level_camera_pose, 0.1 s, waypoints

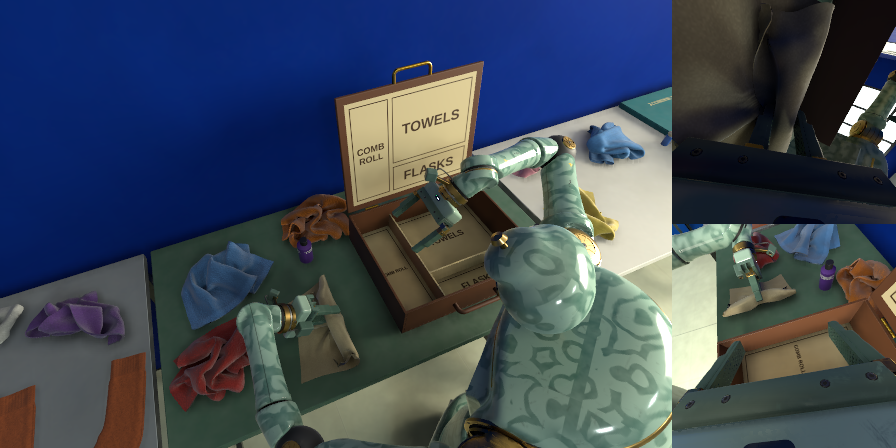R 142 723 607, -74 64 -22, -29 0 96, 110. L -52 888 470, 79 52 33, 48 -85 20, 26. Base. Camera 924, -3 75 66, 100 5 0
R536681402426564478471500596110 L487722367579552533548415520026 B500500500

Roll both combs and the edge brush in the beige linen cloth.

L487722367583544534541410517022 B500500501
